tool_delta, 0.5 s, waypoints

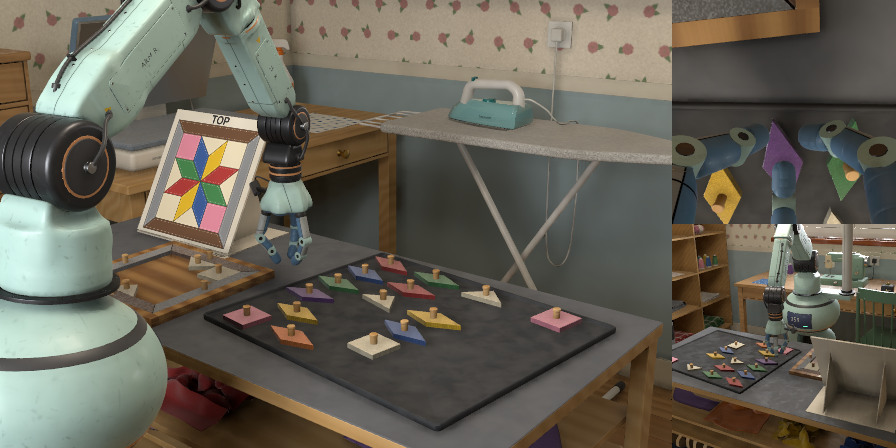R -101 558 1592, -1 100 1, 97 0 24, 25, tips 0 -21 146, 18 10 146, -17 10 146. Base. Camera 1413, -1 30 95, 100 2 0

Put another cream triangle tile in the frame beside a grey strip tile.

R432584505499500434499t500500500i500500500m500500500 B500500500
